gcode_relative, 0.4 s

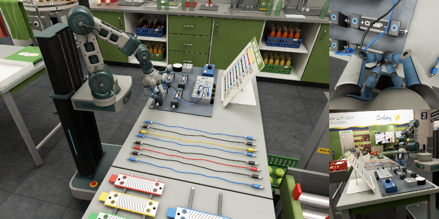R 353 -7 924, 22 21 -95, -59 -75 -30, 26, tips 0 -23 157, 23 0 156, 0 22 156, -22 0 156. Base. Camera 572 -1043 1584, -14 80 -59, 99 17 -1

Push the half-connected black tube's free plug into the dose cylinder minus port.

G91 G1 X0.0 Y0.0 Z0.0 A0.0 B0.0 C0.0 S28.9
M100 (thumb) 0.0 -6.0 3.3
M100 (index) 3.2 0.0 4.8
M100 (middle) 0.0 10.3 5.5
M100 (ring) -3.3 0.0 4.9
